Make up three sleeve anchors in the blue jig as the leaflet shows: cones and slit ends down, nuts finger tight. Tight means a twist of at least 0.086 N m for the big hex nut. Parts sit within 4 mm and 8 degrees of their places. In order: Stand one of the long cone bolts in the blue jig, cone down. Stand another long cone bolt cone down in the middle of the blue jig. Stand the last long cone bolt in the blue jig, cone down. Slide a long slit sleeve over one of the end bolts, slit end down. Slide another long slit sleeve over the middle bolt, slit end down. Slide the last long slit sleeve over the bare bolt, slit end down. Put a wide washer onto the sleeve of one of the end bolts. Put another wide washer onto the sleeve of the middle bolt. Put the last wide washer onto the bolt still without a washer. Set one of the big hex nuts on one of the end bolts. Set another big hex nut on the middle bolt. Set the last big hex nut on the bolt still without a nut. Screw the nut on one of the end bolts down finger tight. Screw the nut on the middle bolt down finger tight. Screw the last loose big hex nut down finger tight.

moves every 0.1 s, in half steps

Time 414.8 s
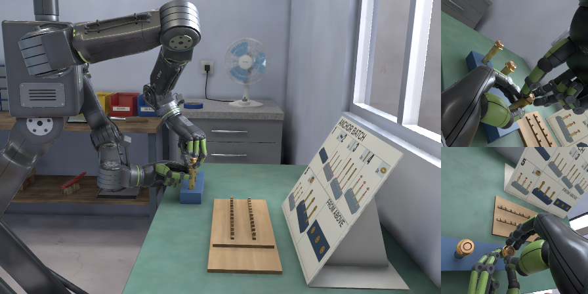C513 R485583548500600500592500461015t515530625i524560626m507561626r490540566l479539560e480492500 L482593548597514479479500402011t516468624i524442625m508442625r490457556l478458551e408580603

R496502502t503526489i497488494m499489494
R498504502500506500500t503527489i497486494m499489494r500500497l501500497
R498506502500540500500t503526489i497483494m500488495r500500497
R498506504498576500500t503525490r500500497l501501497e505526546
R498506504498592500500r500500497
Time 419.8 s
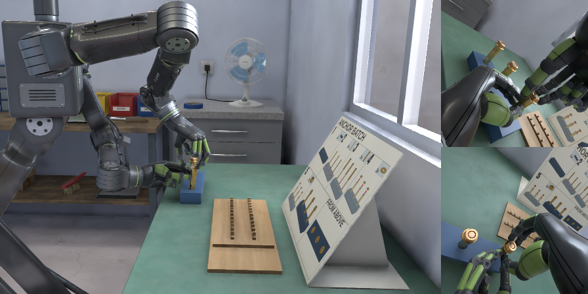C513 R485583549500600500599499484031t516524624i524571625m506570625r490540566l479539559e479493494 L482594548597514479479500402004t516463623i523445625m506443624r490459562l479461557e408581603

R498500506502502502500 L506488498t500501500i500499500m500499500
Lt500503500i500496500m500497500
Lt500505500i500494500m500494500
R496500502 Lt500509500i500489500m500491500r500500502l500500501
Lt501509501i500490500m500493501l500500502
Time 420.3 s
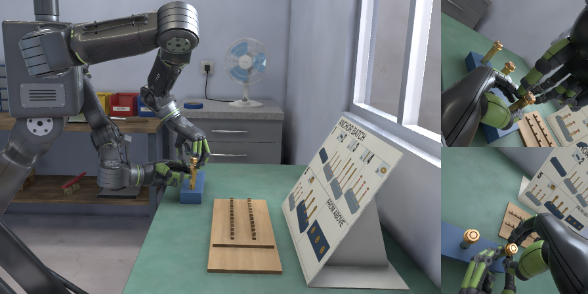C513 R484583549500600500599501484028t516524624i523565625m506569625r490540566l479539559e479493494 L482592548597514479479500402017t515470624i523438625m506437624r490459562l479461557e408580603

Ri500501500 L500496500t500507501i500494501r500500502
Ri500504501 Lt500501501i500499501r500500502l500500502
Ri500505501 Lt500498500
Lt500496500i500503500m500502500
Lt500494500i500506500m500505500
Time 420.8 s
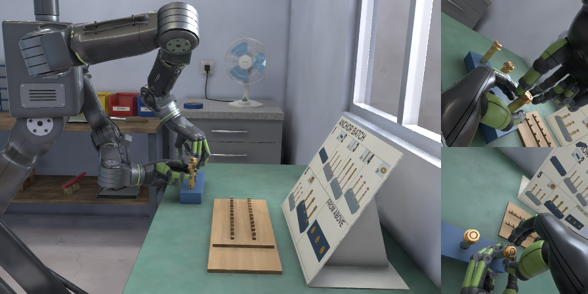C513 R485583549500600500599501483030t516524624i523569625m506569625r490540566l479539559e479493494 L483592548597514479479500402025t515473624i523433626m506434625r490459565l479461560e409580603

Li500506500m500505500
Lt500495500i500507500m500505500
Lt500495500i500507500m500505500
Lt499500500i500502500m500503500
Lt500493497i499504498m500502498
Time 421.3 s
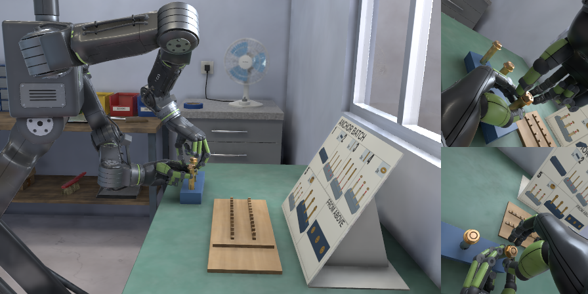C513 R485583549500600500599501483030t516524624i523569625m506569625r490540566l479539559e479493494 L483592548597514479479500402014t515470625i524441627m507440626r490459565l479461560e409580603

Lt501485495i499506497m499505497r500500498l500500497
Lt502479493i499509496m499508496r500500497l501500497
Lt502481494
Li498510497r500500497l501499498
Lr500500497l501500498
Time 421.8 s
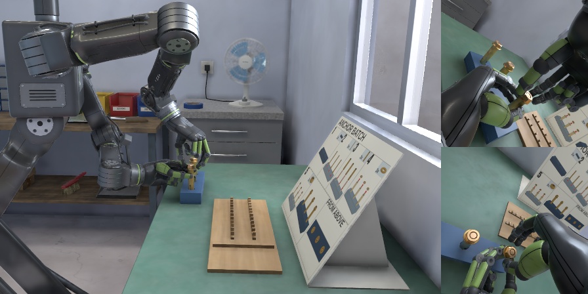C513 R485583549500600500599501483030t516524624i523569625m506569625r490540566l479539559e479493494 L483592548597514479479500402011t515467624i524441625m506440625r490459562l479460556e409580603

Ll500500498
L498500502r500500497l500500498
L498502502
Lr500499497l500499498
hold
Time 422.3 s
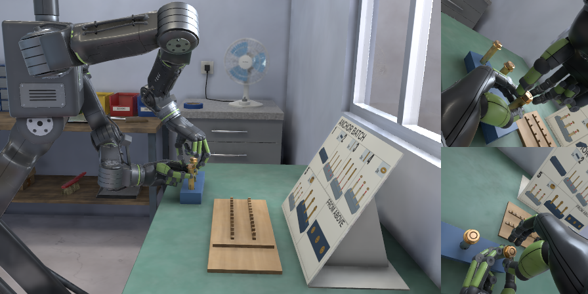C513 R485583549500600500599501483030t516524624i523569625m506569625r490540566l479539559e479493494 L483592548597514479479500402011t516467624i524441626m506440625r490459558l479460553e409580603

hold
R496498500500514498500 Li498510496r499499499l500499499
R494498498498532498500
R494498500498548498500
R496498502498558500500
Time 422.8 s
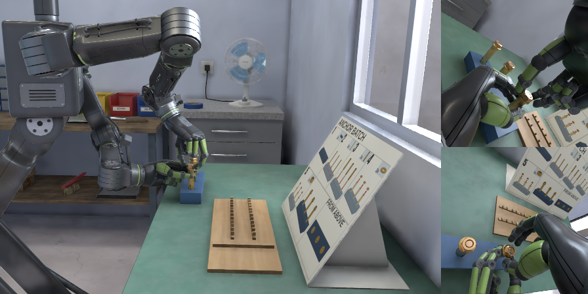C513 R484583549501600500591500458030t516524624i523569625m506569625r490540566l479539559e480496498 L483592548597514479479500402011t516467624i524441625m506440625r490458556l478458551e409580603

R496498502500560500500
R498496502500558500500
R498498502498536500500 L496502500
R498498502498512500500
hold
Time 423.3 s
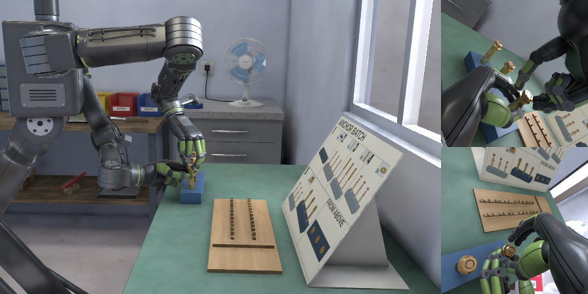C513 R484583549500600500571500430030t516524624i523569625m506569625r490540566l479539559e481500504 L483592548597514479479500402011t516467624i524441625m506440625r490458556l478458551e408580603

hold
R498498500t499504501i500495500m500495500 L498504500t501479492i498511496m500509496r500499499e508498500
L498506502t501474490i498514495m500512495e512496502
Rt500504500i500495500m500495500 Lt501474489i498514494
Rt500506500i500495500m500495500 Lt501474489i497515494
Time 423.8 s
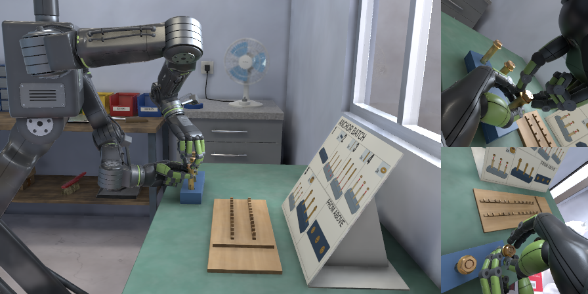C513 R484583549500600500572500430021t515528624i523564626m506564625r490540566l479539559e481500504 L483593548597513479478500402010t516466624i524441625m508440625r490457556l478458551e410580603

Ri500495500m500495500 Lm498512494
Rt500505500m500494500
Rt500505499i500497499m500497499
Rt501516494i499492497m499494496r500501498l500500498
R498502502t503526490i498487495m499489494r500500497
R498504502500504500500t503527489i498486495m499488494r500500497l500500497
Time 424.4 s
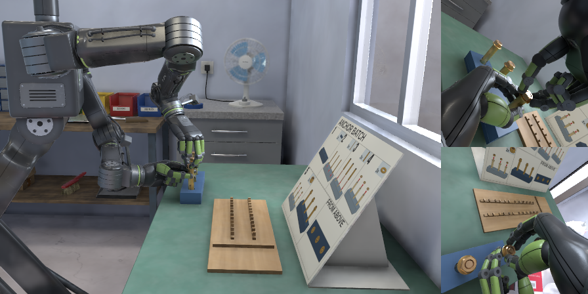C513 R484583549500600500572500430013t515533624i524561625m506560625r490540564l479539558e481500504 L483593548597513479479500402010t516466624i523441625m506440625r490457556l478458551e410580603

R498506502500524500500r500500497
R496506502500544500500r500500497l501501498
R498506502500554500500i497486495m500487494r500500497l501501498
R498508502500556500500r500500497l500501498
R496508502500560500500e501514518
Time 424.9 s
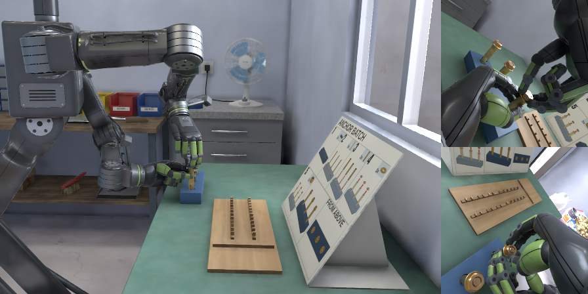C513 R485584549501600500541500409010t510534623i525559625m506561625r490540560l479541554e481504507 L483593548597514479478500402010t516466624i523441625m506440625r490457556l478458551e410580603

R496506502498564500500t510524490m500486493r500501497l500500498e499498524
R498506502500566500500t511525490i497488495m500484492l500501498
R498506502500566500500
R498506500500566500500t513525490m498485493r499501499l500501498
R498506500500566500500
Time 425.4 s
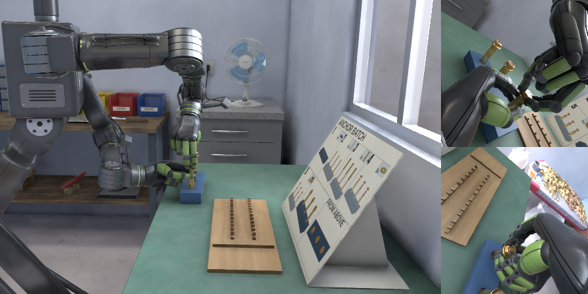C513 R485584549501600499483500401008t509535623i525557624m508560625r490541557l478542552e481506509 L483593547597514478478500402010t516465624i523441626m506440625r490457556l478458551e410580603

R500506500500568500500t515526490m498484493r500501499
R500506500500564500500
R498506502500540500500t517526489m499485493r500501499
R500506500502516500500 Lt501477490m499514493
Rt518526489i496486495
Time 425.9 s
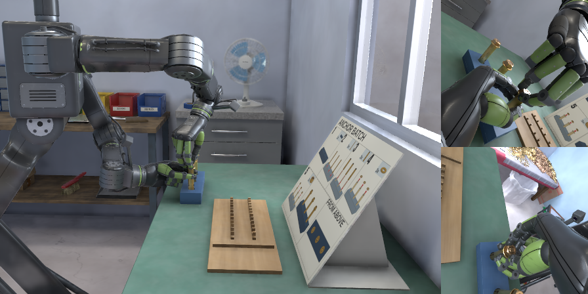C513 R485584549500600500444500417009t508535623i525558624m506560625r490542556l478542550e482509507 L484593547597513478478500402007t515464623i523442625m506440625r490457556l478458551e411580603

hold
Rt514520492i497489496m500488494 Lt501483493i499510496m499510495
Rt505507498i499496498m500496498 L488502504t500494498i500503499m500503499
R500504500t500499500i500501500m500501500 Lt500501500i500499500m500499500e486504498
R500502500t500497500i500503500m500503500 L488500504t500503500i499497500m500497500
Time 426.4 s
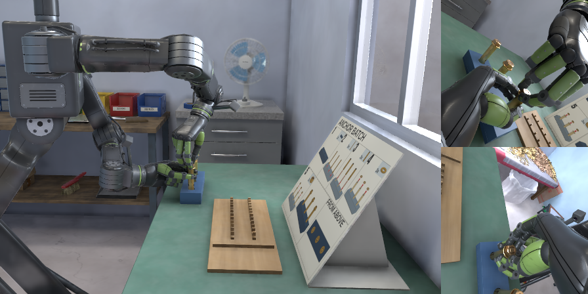C513 R485584549500600500444500417011t508534623i525559624m506560625r490543556l478542550e482509507 L484593547597514479478500402011t515466623i524441626m506439626r490457556l478458551e410580603

R500500500t501495500i500505500m500505500 Lt500504500i499496500m500496500
R500498500t505489501i500511500m500511500r500500503l500498504 L494496502t500510500i500489499m500490499r500502504l500501502
R498494500t507489501i500512501m500509500r500499504l500499503 L494496502t500511500i500489499m500492499r500501504l501502505
R498482502t505494501i499506501m500504500r500498507l501498505 L482496505t500506501i500494500m500496500r500502507l500501503e482510503
R496470502t503499501i499500501r500499504l500499503 L466494507l500500502e464518505
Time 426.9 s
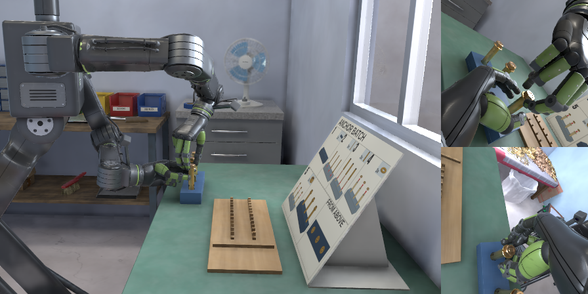C513 R485583549500600501444501417035t514522624i525572625m506571625r490541560l478540554e482508506 L481593548597514479479500402034t515478624i523428625m506429625r490459561l478460555e407581603

R494460500i499498500r500500504e498464498 L456488511r500499503l500500502e456518511
R494452494502500496500r500500502l500500502e498448494 L455484517t500499500r500500502e465514519
R489448472506500486500t500501500r500500502e493442458 L455484539r500500502l500500502e465514541
R482450449511500478500r500500502l501500502e488446422 L458482561l500500502e450516558
R478452435515500474500 L460482569r500500501e434514560
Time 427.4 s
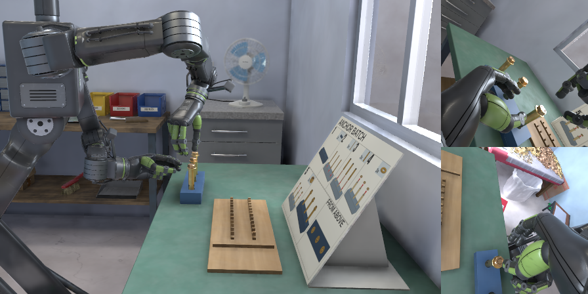C513 R483571543510599505444510418032t515523625i524570625m506571625r490541565l478539558e480495497 L470589557597515479478500402032t515477624i523429625m506430625r490459565l478460558e395586612

R474452429515500470500r500499501l500500501 L464482567e440508558
R476454429515500470500l500500501 L472486555
R478460437515500474500 L479490539
R482468451511502480500 L489494520l501501501
R487478466508502486500
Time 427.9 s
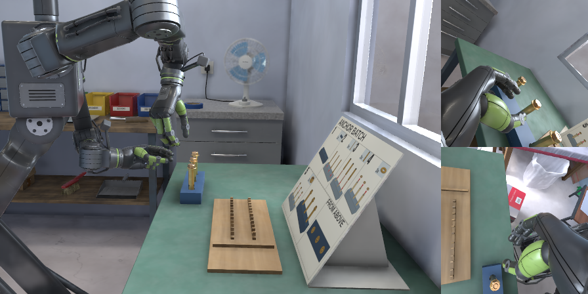C513 R478560526535592519450536421032t515523625i524570625m506571625r490540566l478539559e470487470 L463586569597514479478500402032t515477624i523429625m506430625r490460566l478460559e386586624

R494488484
R498494496500500498500 L500500502
hold
hold
hold
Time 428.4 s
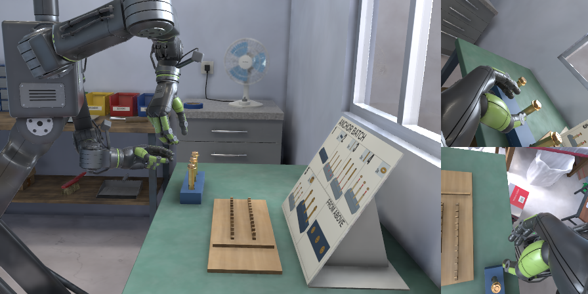C513 R478558524537590521451538422032t515523625i524570625m506571625r490540566l478539559e468486466 L464586569597514479479500402032t515477624i523429625m506430625r490460566l479461560e386586624

hold
hold
R496498502
hold
hold
